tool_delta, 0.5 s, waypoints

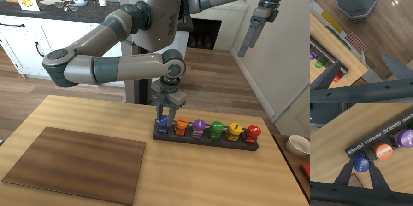R 66 490 426, 0 100 0, 71 0 -70, 46. L 423 274 669, 0 100 0, 65 0 76, 128. Base. Camera 593, 4 68 73, 100 -5 0

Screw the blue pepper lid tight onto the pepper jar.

R500499501500500642490 L500500500500500500500 B500500500
